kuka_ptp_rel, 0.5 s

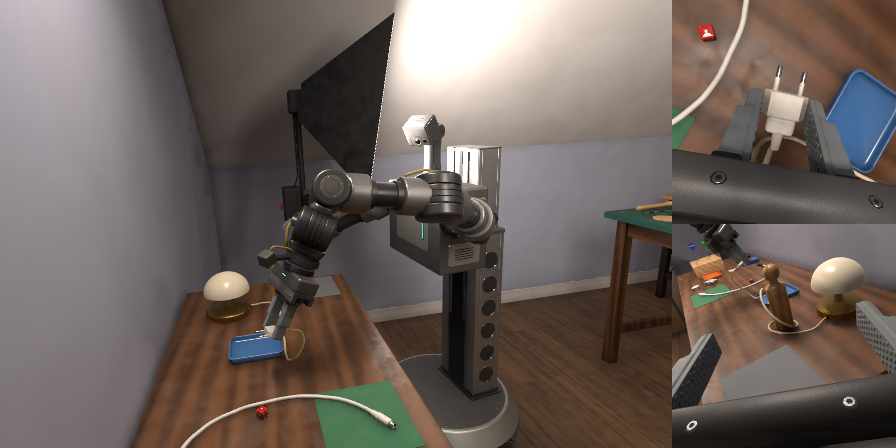R joints 55 33 -32 136 -52 -31 -85, 509 -46 165, 57 82 -7, 82 -57 0, 110. L joints 120 41 -119 57 -68 15 121, 708 492 112, 46 2 -89, 20 -98 8, 34. Torso joints 502. Camera 809 1214 488, -30 -92 -24, -94 33 -5

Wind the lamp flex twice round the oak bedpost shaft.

L: PTP_REL {A1 -3.50, A2 -12.38, A3 2.12, A4 -6.41, A5 1.23, A6 3.47, A7 -5.99}
L: GRIP(0.1)
